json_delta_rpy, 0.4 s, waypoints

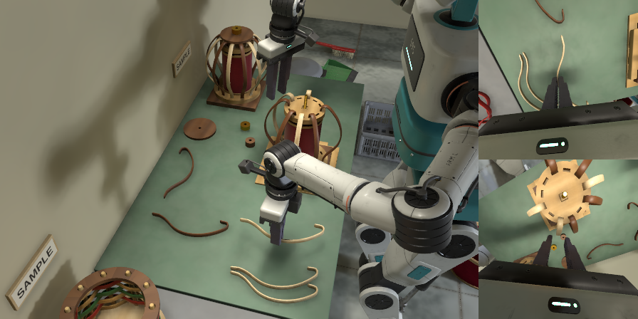R 456 -63 212, 5 -3 -100, 65 76 1, 32. L 420 315 61, 0 -3 -100, -25 -97 3, 5. Base. Camera 412 1019 958, 10 -73 -68, -99 -13 -1

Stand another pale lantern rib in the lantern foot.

{"right": {"position": {"x": -8.6, "y": 6.8, "z": 81.5}, "rotation": {"roll": 7.7, "pitch": 6.4, "yaw": -26.8}, "grip": 0.30}, "left": {"position": {"x": -2.5, "y": -8.3, "z": 87.8}, "rotation": {"roll": -7.7, "pitch": 4.2, "yaw": 18.6}, "grip": 0.00}, "base": {"forward": -0.1, "left": 0.0, "turn_left": 0.0}}
